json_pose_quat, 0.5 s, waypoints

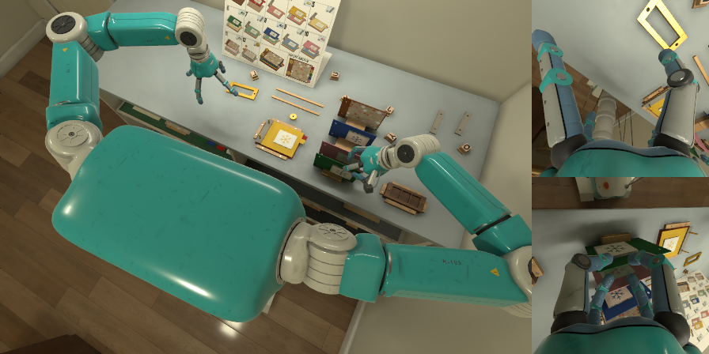R 342 -299 116, 3 45 -89, 76 57 31, 32, tips 0 -23 123, 22 0 123, 0 23 123, -22 0 123. L 431 214 159, 0 0 -100, 100 -10 0, 124, tips 0 69 123, 93 0 111, 0 -69 123, -95 0 110. Base. Camera -13 -217 845, 29 19 -94, 39 -92 -6
{"right": {"position": [0.342, -0.299, 0.116], "rotation": [0.084, -0.408, -0.883, -0.217], "gripper": 0.032, "thumb": [0.000, -0.023, 0.123], "index": [0.022, 0.000, 0.123], "middle": [0.000, 0.023, 0.123], "ring": [-0.022, 0.000, 0.123]}, "left": {"position": [0.431, 0.214, 0.159], "rotation": [0.001, 0.741, 0.671, -0.001], "gripper": 0.124, "thumb": [0.000, 0.069, 0.123], "index": [0.093, 0.000, 0.111], "middle": [0.000, -0.069, 0.123], "ring": [-0.095, 0.000, 0.110]}, "base": [0.000, 0.000, 0.000]}

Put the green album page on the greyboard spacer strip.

{"right": {"position": [0.342, -0.299, 0.100], "rotation": [0.083, -0.409, -0.883, -0.216], "index": [0.024, 0.000, 0.123], "ring": [-0.023, 0.000, 0.123]}, "left": {"position": [0.430, 0.214, 0.159], "gripper": 0.123, "thumb": [0.000, 0.068, 0.123], "index": [0.097, 0.000, 0.108], "ring": [-0.097, 0.000, 0.108]}, "base": [0.001, 0.000, 0.000]}
